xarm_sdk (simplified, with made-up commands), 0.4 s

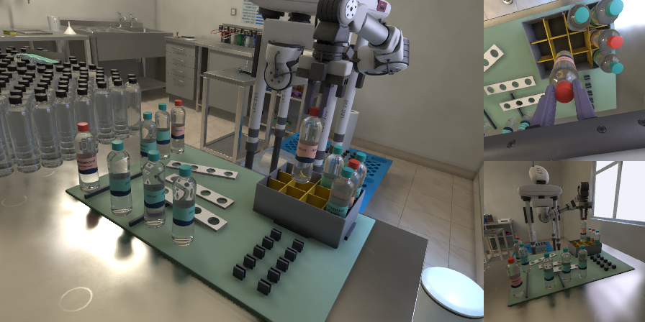R 578 266 313, 0 0 -100, -1 100 0, 25. Base. Camera 1297 517 513, -77 -47 -43, -56 82 11
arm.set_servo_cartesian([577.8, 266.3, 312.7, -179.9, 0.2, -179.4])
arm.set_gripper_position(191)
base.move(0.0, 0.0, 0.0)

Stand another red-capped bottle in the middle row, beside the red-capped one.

arm.set_servo_cartesian([547.6, 319.8, 308.5, -179.9, 0.1, -179.3])
arm.set_gripper_position(2)
base.move(0.0, 0.1, 0.0)
